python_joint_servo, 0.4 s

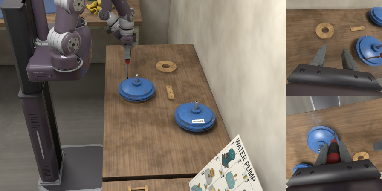R joints -46 19 40 89 -1 32 45, 323 82 198, 0 -1 -100, -2 100 -1, 31. L joints 37 23 48 123 133 55 -15, 367 251 170, 68 -25 -69, -34 -94 0, 48. Torso joints 809. Base. Camera 261 -1403 1080, 8 79 -61, 100 -9 2
right.servo_j([-0.801, 0.334, 0.700, 1.554, -0.012, 0.562, 0.788])
right.gripper.move(0.031)
left.servo_j([0.639, 0.407, 0.836, 2.140, 2.315, 0.956, -0.253])
left.gripper.move(0.048)
torso.move(0.809)
base.move(0.000, 0.000, 0.000)

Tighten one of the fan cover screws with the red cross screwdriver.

right.servo_j([-0.798, 0.351, 0.691, 1.543, 0.000, 0.562, 1.735])
right.gripper.move(0.001)
